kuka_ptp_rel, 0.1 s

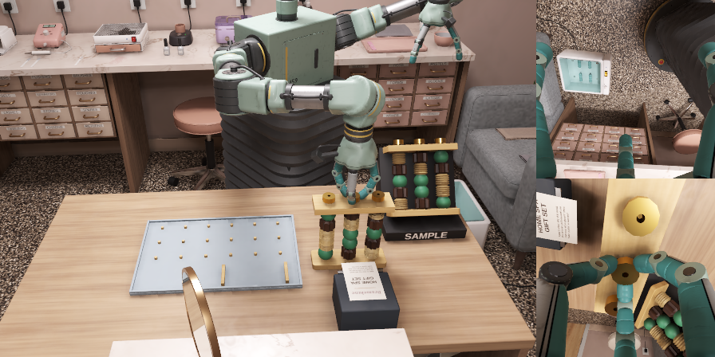R joints 103 38 -96 75 -120 115 53, 584 -279 200, 1 0 -100, -57 82 0, 20, tips 0 -18 145, 15 8 144, -17 9 145. L joints 120 58 -81 118 -115 144 -80, 350 286 339, 0 0 -100, 0 -100 0, 142, tips 0 82 147, 71 -41 147, -71 -41 147. Torso joints 323. Base. Camera 1208 -1007 859, -66 52 -54, 62 78 -2

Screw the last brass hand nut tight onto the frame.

R: PTP_REL {A1 -0.46, A2 0.43, A3 0.97, A4 0.69, A5 -0.78, A6 0.13, A7 6.40}
R: GRIP(5.4)
